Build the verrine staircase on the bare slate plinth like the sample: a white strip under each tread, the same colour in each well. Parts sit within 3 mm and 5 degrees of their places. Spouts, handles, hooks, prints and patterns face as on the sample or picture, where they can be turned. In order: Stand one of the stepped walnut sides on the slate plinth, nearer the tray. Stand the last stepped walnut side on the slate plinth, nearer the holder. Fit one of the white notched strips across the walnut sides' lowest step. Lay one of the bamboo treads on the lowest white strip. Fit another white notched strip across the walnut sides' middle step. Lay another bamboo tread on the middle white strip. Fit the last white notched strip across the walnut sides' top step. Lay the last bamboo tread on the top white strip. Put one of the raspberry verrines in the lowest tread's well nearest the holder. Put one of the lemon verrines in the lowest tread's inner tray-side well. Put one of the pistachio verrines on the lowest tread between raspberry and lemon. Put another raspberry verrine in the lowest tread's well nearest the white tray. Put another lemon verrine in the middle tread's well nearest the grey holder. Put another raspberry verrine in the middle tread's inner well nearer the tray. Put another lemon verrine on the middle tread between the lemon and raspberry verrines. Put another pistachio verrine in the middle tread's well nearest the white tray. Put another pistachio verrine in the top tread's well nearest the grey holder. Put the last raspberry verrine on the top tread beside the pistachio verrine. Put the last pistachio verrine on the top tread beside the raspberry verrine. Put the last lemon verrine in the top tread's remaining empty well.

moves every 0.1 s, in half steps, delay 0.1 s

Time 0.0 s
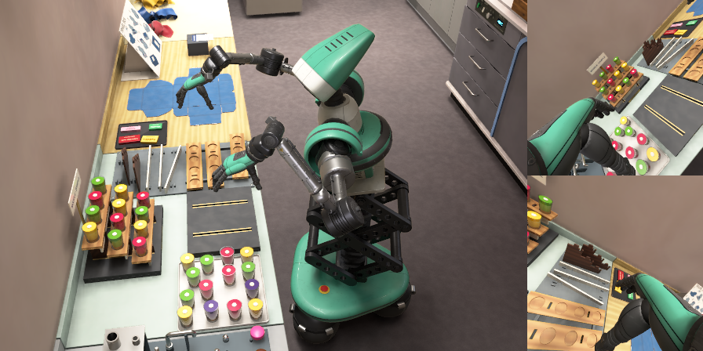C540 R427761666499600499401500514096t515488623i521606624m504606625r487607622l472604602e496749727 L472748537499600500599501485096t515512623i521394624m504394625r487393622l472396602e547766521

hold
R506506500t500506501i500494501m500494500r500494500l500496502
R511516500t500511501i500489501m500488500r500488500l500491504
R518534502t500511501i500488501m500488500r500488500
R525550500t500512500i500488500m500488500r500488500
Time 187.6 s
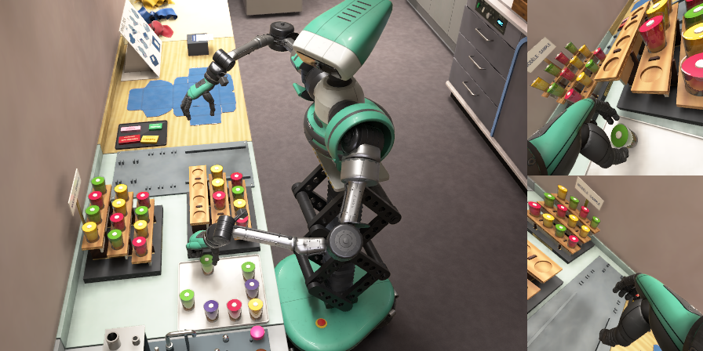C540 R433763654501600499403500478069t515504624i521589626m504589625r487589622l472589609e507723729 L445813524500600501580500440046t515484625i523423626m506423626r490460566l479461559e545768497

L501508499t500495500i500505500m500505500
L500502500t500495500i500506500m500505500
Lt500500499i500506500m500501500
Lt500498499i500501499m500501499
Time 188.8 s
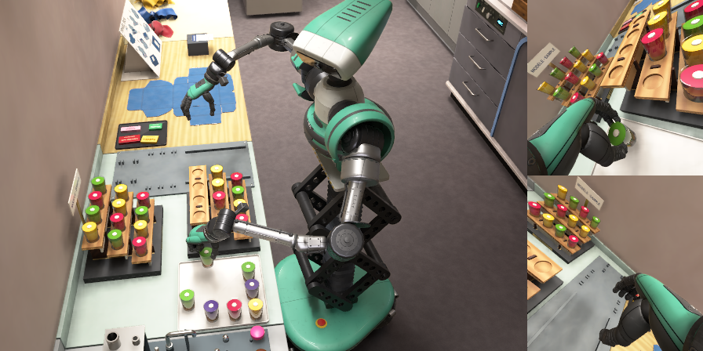C540 R433763654501600499403500478069t515504624i521589626m504589625r487589622l472589609e507723729 L446803525500600500580500440038t515480624i524428625m506427625r490460561l480461555e545766496

L532412530501510499500t501488498i499506499
L538424541501512499500r499499498l500499498
L538438553501514499500
L530458565500518500500
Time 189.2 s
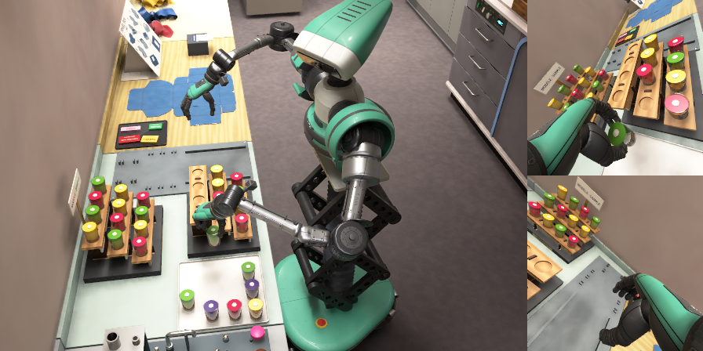C540 R433763654501600499403500478069t515504624i521589626m504589625r487589622l472589609e507723729 L454785533500600501574501433038t515480624i524428625m507427625r490459558l479460552e546760492

L520476575500518500500r500499499l500499499
L506494581501518499500
L495506578501518499500
L489514558500514500500r500499499l500499499
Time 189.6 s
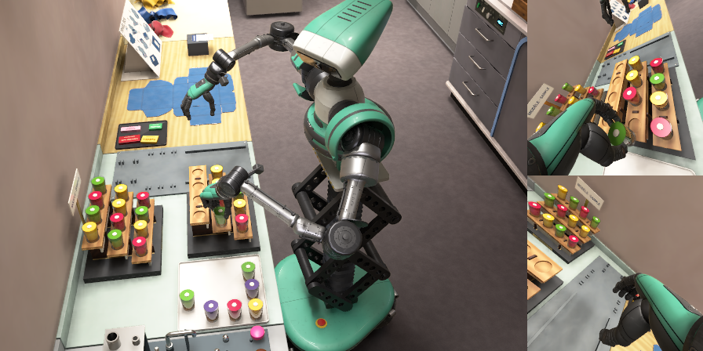C540 R433763654501600499403500478069t515504624i521589626m504589625r487589622l472589609e507723729 L456783550500600501565500424038t515480624i524428625m507427625r490459557l479459551e540763495

L491516534500508500500
L496512516
L499508504
L500504500501500501500
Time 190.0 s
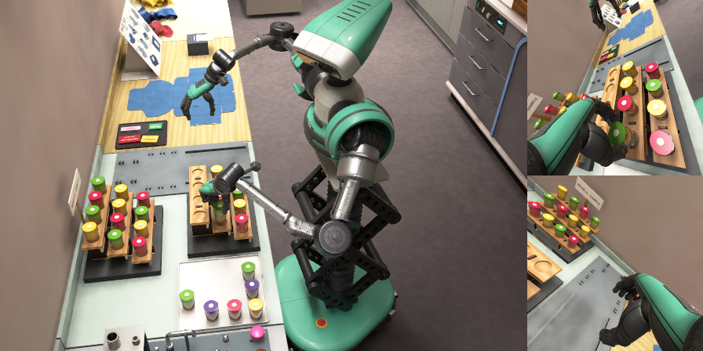C540 R433763654501600499403500478069t515504624i521589626m504589625r487589622l472589609e507723729 L455786554500600501562500421038t515480624i524428625m507427625r490458556l478458551e537765498

hold
hold
hold
L500502500
L500504500
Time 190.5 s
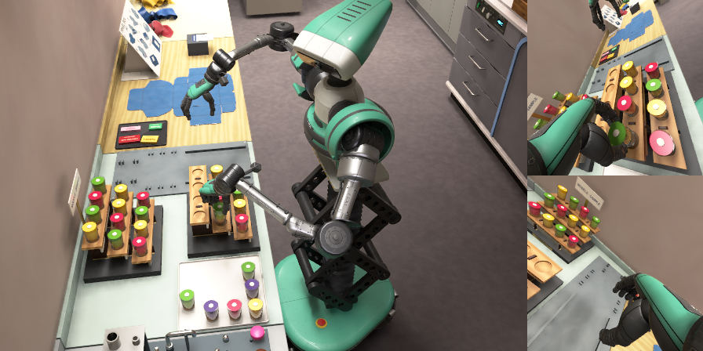C540 R433763654501600499403500478069t515504624i521589626m504589625r487589622l472589609e507723729 L455786554500600501562501421038t515480624i524428625m507427625r490458556l478458551e538765498

L501504499500500497500
L501504499
L500506500
L500508500
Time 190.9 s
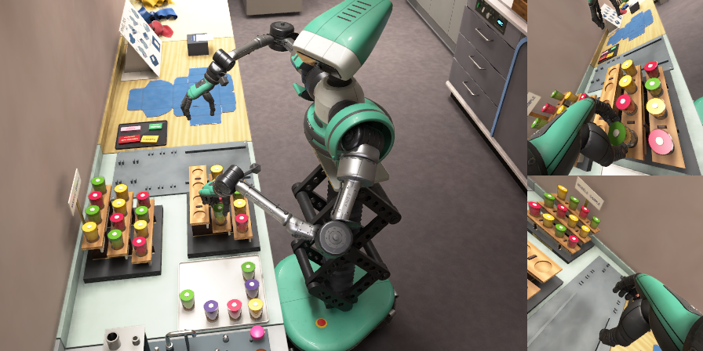C540 R433763654501600499403500478069t515504624i521589626m504589625r487589622l472589609e507723729 L455787554501600501562500421038t515480624i524428625m507427625r490458556l478458551e538765498

L500508500
L500506500
L500506500
L501506501
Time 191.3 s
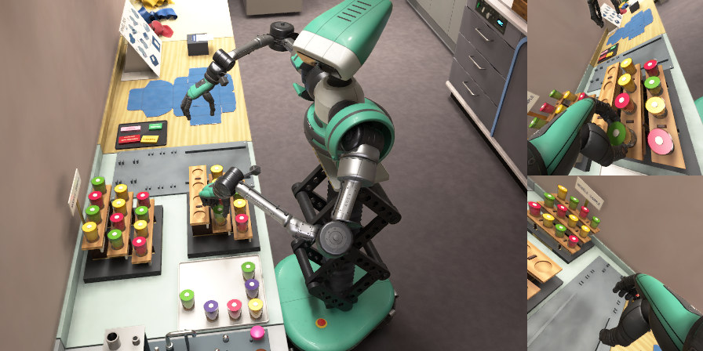C540 R433763654501600499403500478069t515504624i521589626m504589625r487589622l472589609e507723729 L455789554501600501562500421038t515480624i524428625m507427625r490458556l478458551e538766498

L501504501
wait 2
Lt500494499i500503499m500503499
Lt501500500i500501500m500501500
L500498500t500501500i500499500m500499500
L500494500t500501500i500498500m500498500
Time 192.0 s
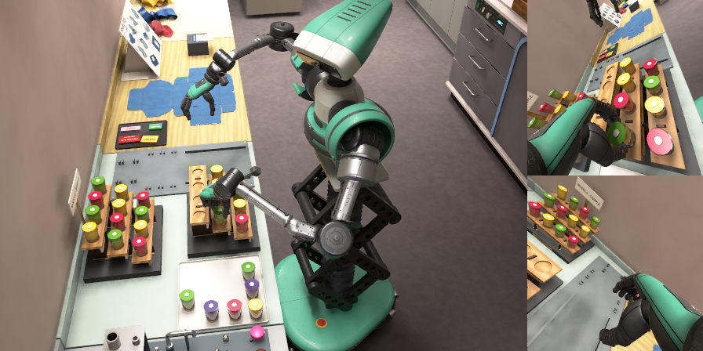C540 R433763654501600499403500478069t515504624i521589626m504589625r487589622l472589609e507723729 L455790554501600501562500421039t516482624i524428625m507427625r490458556l478458551e538766498

L501482499t500502500i500497500m500497500
L501466499t500503500i500497500m500497500
L501464496t500505500i500495500m500496500r500500503l500501503
L506468492t500503500r500501504
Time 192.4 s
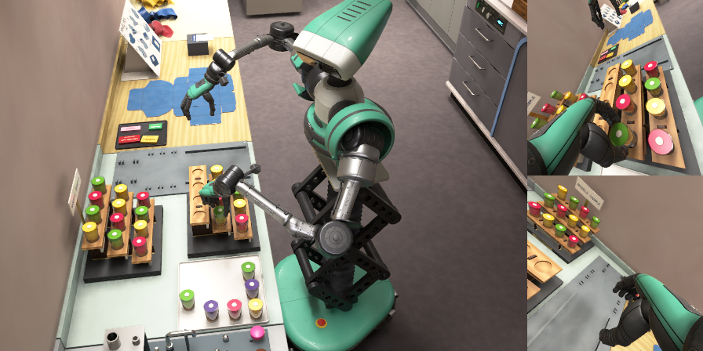C540 R433763654501600499403500478069t515504624i521589626m504589625r487589622l472589609e507723729 L455785554501600501562500421045t515484625i524424625m507424625r490458556l478458551e537764498

L513474482r500502508l501502506
L520480469m500499500l500501503
L530490451500502500500
L542500434r500500502l500500502
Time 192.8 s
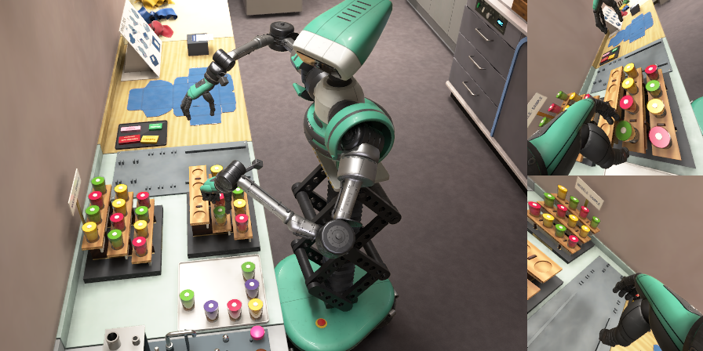C540 R433763654501600499403500478069t515504624i521589626m504589625r487589622l472589609e507723729 L458780549501600501562500421051t515486625i524421625m507421625r490460564l478460556e542761494

L547514426500502500500r500500502
L549526424
L547538426500502500500l500500502
L546546427
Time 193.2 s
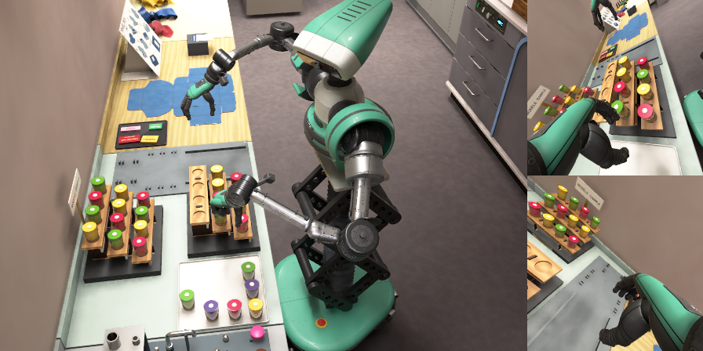C540 R433763654501600499403500478069t515504624i521589626m504589625r487589622l472589609e507723729 L467784533500600501561501421051t515487625i524421625m507421625r490460566l478460558e559754487

L542554434500502500500l501500501
L537560444
L527562459
L519558471
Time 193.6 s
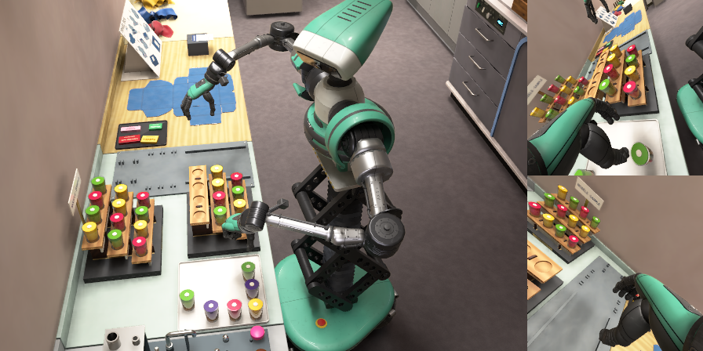C540 R433763654501600499403500478069t515504624i521589626m504589625r487589622l472589609e507723729 L475796520499600501560501420051t515487625i524421625m507421625r490460566l479460559e570748485

L510548485t500499500
L504536493
L503522497
L501512499500502500500
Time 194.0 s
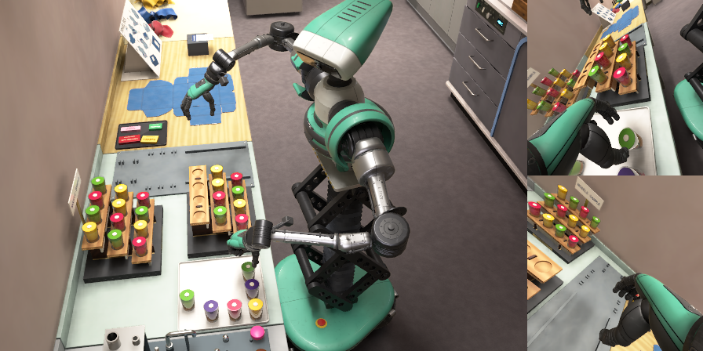C540 R433763654501600499403500478069t515504624i521589626m504589625r487589622l472589609e507723729 L477805516500600501560501420050t515486625i524421625m507421625r490460566l479460559e572750486

hold
hold
L500500500
hold
L500502500
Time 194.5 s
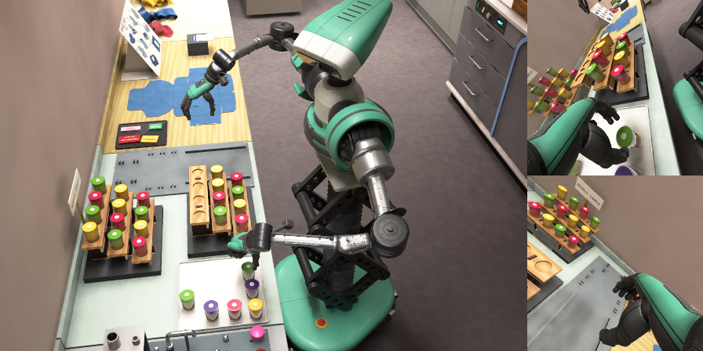C540 R433763654501600499403500478069t515504624i521589626m504589625r487589622l472589609e507723729 L477806516500600501559501419050t515486625i524421625m507421625r490460566l479460559e572750486

L500510500
L499520501499500499500
L499526501
L500528500t500497500i500503500m500503500
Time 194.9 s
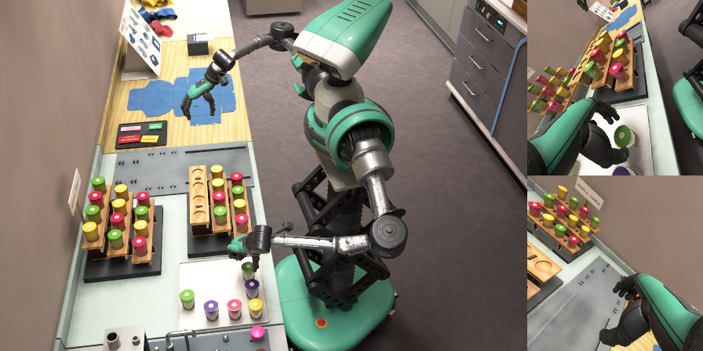C540 R433763654501600499403500478069t515504624i521589626m504589625r487589622l472589609e507723729 L477810517500600500559500419050t515486625i524421625m507421625r490460566l479460559e571753487

L500524500t500495500i500505500m500505500
L500516500
L500508500t499495500i500505500m500505500
L500502500t499496500i500505500m500505500
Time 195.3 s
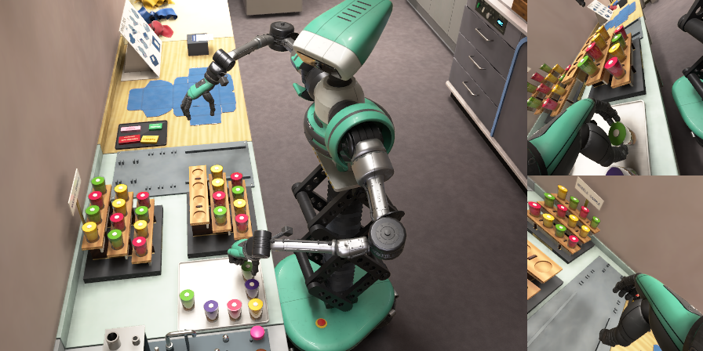C540 R433763654501600499403500478069t515504624i521589626m504589625r487589622l472589609e507723729 L477814516500600500559500419041t515482625i524426625m507426625r490460566l479460559e571754488

Lt500501500i499505500m499500500
Lt500497500i499501500m500501500
Lt501492499i499502500m500503499r500500498l500500499
Lt501487498i500503499m500505499r500500497l500500497
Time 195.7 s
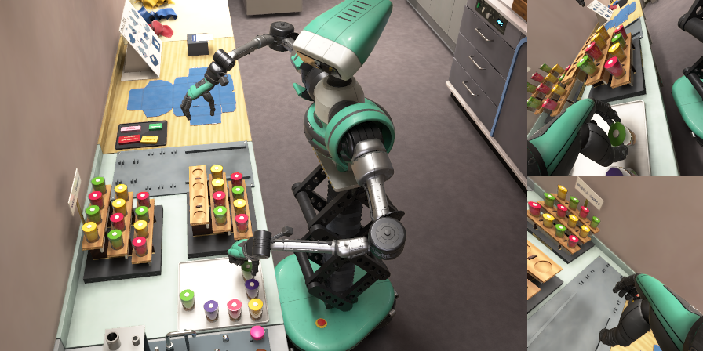C540 R433763654501600499403500478069t515504624i521589626m504589625r487589622l472589609e507723729 L477814517500600500559500419039t515481625i524428626m506427625r490460566l479460559e571754488

L500496500t501487498i500505499
L500480500t501487497i499507498m500507498r500500497
L499458501i499507499r500500497l501500498
L499434504500498500500l501499498
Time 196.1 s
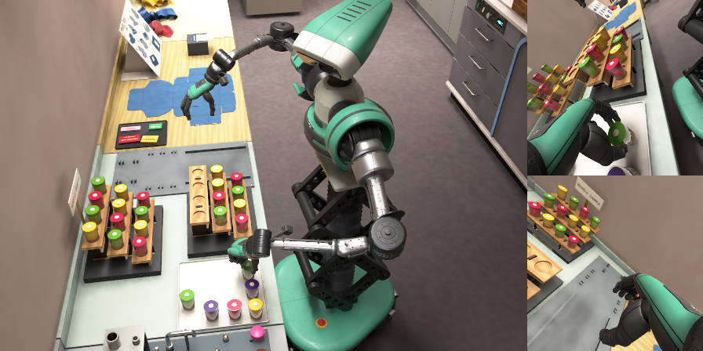C540 R433763654501600499403500478069t515504624i521589626m504589625r487589622l472589609e507723729 L477810516500600500559500419038t515480624i524428625m507427625r490460562l479460556e571753487

L497414508r500500497l500499498
L493404515
L487402524500498500500r500500497l500500498
L481406535500496500500
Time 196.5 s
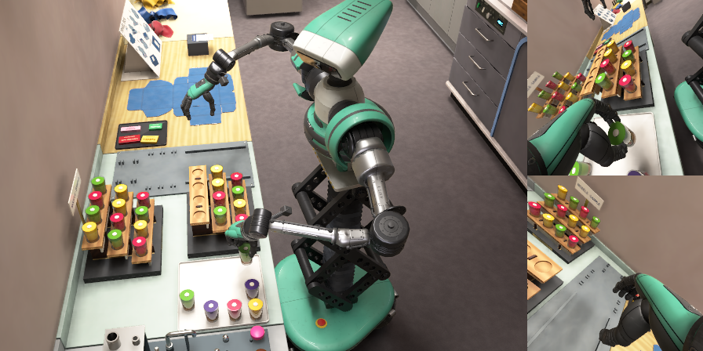C540 R433763654501600499403500478069t515504624i521589626m504589625r487589622l472589609e507723729 L475790520500600500560500420037t515480624i524428626m507427625r491460559l479459554e569746484

L475412546500496500500r500499498l500499498
L468424556500494500500
L464436566500494500500
L460452576500492500500r499499499l500499499
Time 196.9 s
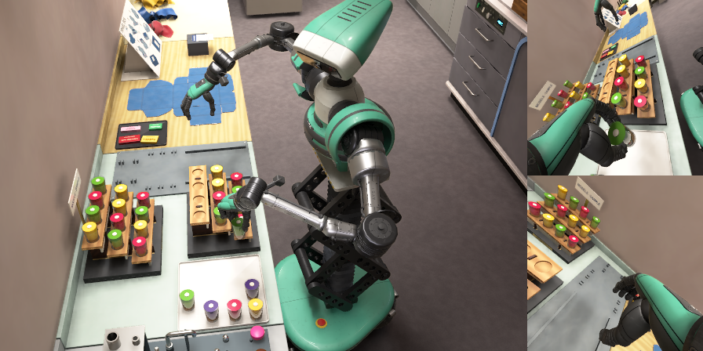C540 R433763654501600499403500478069t515504624i521589626m504589625r487589622l472589609e507723729 L470774532500600500563500423037t515480624i524428626m507427625r491459557l478458552e558750486

L454462584500492500500
L451476590501492501500
L450486591501492501500t500488498r500498499
L449494594501490501500
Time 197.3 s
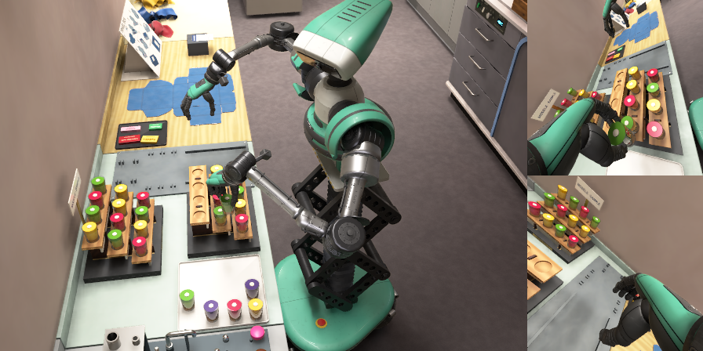C540 R433763654501600499403500478069t515504624i521589626m504589625r487589622l472589609e507723729 L460769550501600501568500426037t515480624i524428626m507427625r490458556l478458551e538757493

L449498597501490501500
L448500598500490503500
L448502596499490501500
L448502596501490501500
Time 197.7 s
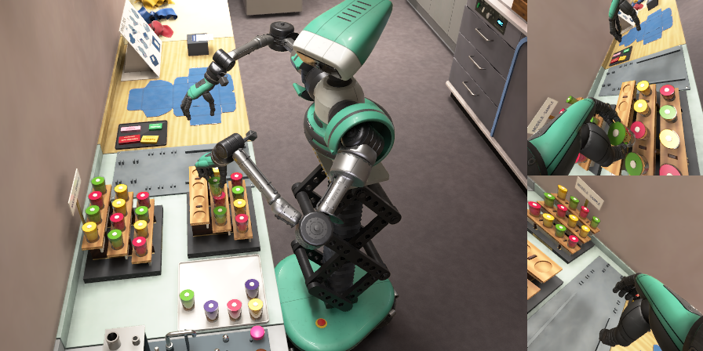C540 R433763654501600499402500478069t515504624i521589626m504589625r487589622l472589609e507723729 L449769571501600500573499432038t515480624i524428626m507427625r490457556l478458551e520760505

L448504596501490501500
L448506596501492501500
L448510596501492501500
L450516591501490501500
